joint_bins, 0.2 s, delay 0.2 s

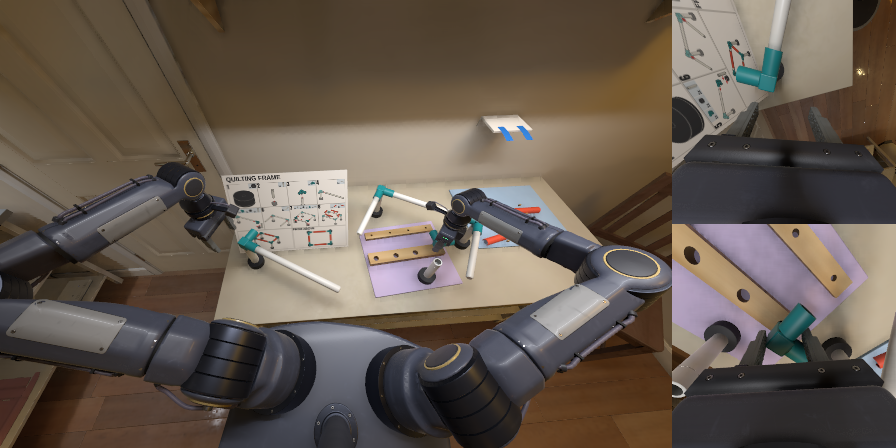R joints 49 61 57 90 -76 71 -30, 508 -318 72, 0 0 -100, 88 -48 0, 50. L joints 86 41 90 111 -62 81 -78, 364 378 213, 0 0 -100, -98 18 0, 72. Torso joints 570. Base. Camera 46 8 774, 58 7 -81, 11 -99 0

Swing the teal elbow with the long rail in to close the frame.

135 125 137 141 125 131 110 92 127 131 124 130 124 125 130 168 135 128 128 128
